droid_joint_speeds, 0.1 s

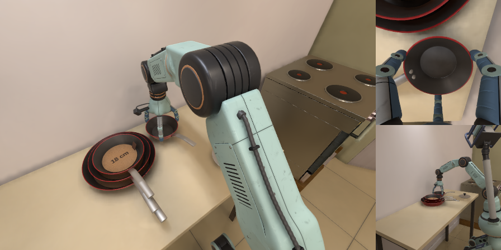R joints 7 28 78 2 62 24, 551 -61 53, 1 1 -100, 85 -52 1, 132, tips 0 -75 147, 65 36 147, -64 36 147. Torso joints 166. Base. Camera 47 162 571, 59 -42 -69, -58 -81 0

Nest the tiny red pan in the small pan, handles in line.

[-0.02, -0.16, -0.16, -0.01, 0.32, 0.03, 0.17, 0.000, 0.000, 0.000, 0.000, 0.000, 0.000, 0.000, 0.000, 0.000, 0.000, 0.000, 0.000, 0.00]
